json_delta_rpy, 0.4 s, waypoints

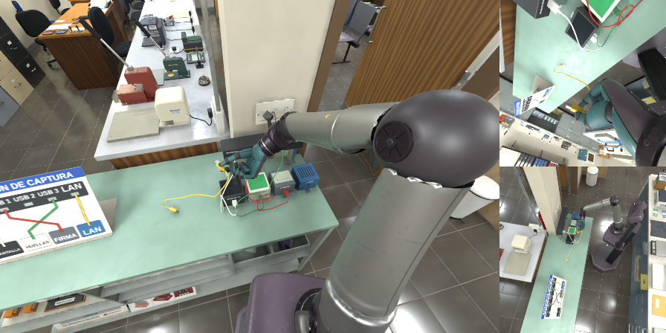R 393 307 1208, -39 92 -7, 1 -8 -100, 1, tips 16 35 124, 16 58 125, 7 45 63, -10 43 55, -22 42 50. Base. Camera 18 167 1685, 63 10 -77, 16 -99 0

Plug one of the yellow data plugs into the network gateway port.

{"arm": {"position": {"x": 29.9, "y": -111.4, "z": -72.5}, "rotation": {"roll": -0.2, "pitch": -0.8, "yaw": -8.8}, "grip": 0.00, "thumb": {"thumb_x": 0.9, "thumb_y": 17.9, "thumb_z": -5.9}, "index": {"index_x": 3.5, "index_y": -18.5, "index_z": -7.5}, "middle": {"middle_x": -0.3, "middle_y": 0.4, "middle_z": -0.5}, "ring": {"ring_x": -1.0, "ring_y": 0.0, "ring_z": 0.0}, "little": {"little_x": -0.3, "little_y": 0.0, "little_z": 0.5}}, "base": {"forward": -0.1, "left": 0.0, "turn_left": 0.0}}
